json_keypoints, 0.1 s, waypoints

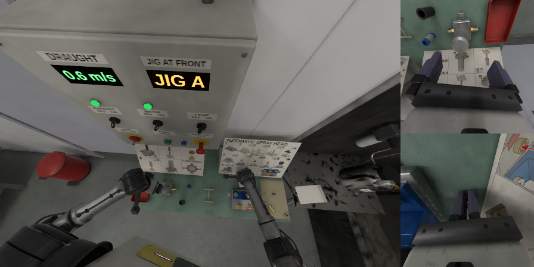R 405 -196 9, 4 -9 -99, 92 39 0, 7. L 196 264 245, 0 0 -100, 0 100 0, 94. Base. Camera 219 20 939, 41 14 -90, 32 -95 0
{"right": {"points": [400.2, -184.4, 128.7, 392.6, -200.8, 9.3, 417.9, -190.2, 9.4]}, "left": {"points": [195.6, 264.6, 365.4, 195.6, 321.3, 245.3, 195.8, 207.3, 245.6]}, "base": [0.0, 0.0, 0.000]}

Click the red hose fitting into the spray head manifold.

{"right": {"points": [396.8, -203.4, 179.2, 386.2, -201.6, 59.3, 405.4, -195.9, 59.3]}, "left": {"points": [195.7, 264.4, 365.4, 195.7, 321.4, 245.4, 195.7, 207.4, 245.4]}, "base": [0.1, -0.6, 0.000]}
